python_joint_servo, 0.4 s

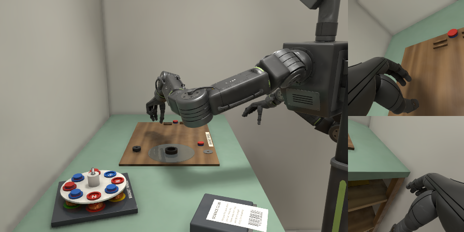R joints -10 12 -7 135 12 -71 23, 431 -146 13, 20 29 -94, 98 -5 20, 81, tips 13 -10 103, 18 89 104, 3 90 105, -11 90 102, -24 88 86. L joints 40 64 -39 104 54 -66 30, 549 349 79, 0 1 -100, -100 3 0, 34, tips 12 -16 105, 20 -62 106, 5 -63 105, -8 -34 55, -17 -33 50. Torso joints 715. Base. Camera -411 1044 430, 75 -61 -27, -63 -77 -1
right.servo_j([-0.178, 0.205, -0.120, 2.353, 0.202, -1.245, 0.400])
right.gripper.move(0.081)
right.move_thumb(0.013, -0.010, 0.103)
right.move_index(0.018, 0.089, 0.104)
right.move_middle(0.003, 0.090, 0.105)
right.move_ring(-0.011, 0.090, 0.102)
right.move_little(-0.024, 0.088, 0.086)
left.servo_j([0.698, 1.118, -0.678, 1.808, 0.940, -1.145, 0.518])
left.gripper.move(0.034)
left.move_thumb(0.012, -0.016, 0.105)
left.move_index(0.020, -0.062, 0.106)
left.move_middle(0.005, -0.063, 0.105)
left.move_ring(-0.008, -0.034, 0.055)
left.move_little(-0.017, -0.033, 0.050)
torso.move(0.715)
base.move(0.000, 0.000, 0.000)

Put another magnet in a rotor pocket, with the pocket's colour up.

right.servo_j([-0.177, 0.205, -0.119, 2.355, 0.204, -1.247, 0.400])
left.servo_j([0.887, 0.788, -0.807, 1.629, 0.883, -1.200, 0.361])
left.move_thumb(0.012, -0.017, 0.105)
left.move_middle(0.005, -0.062, 0.105)
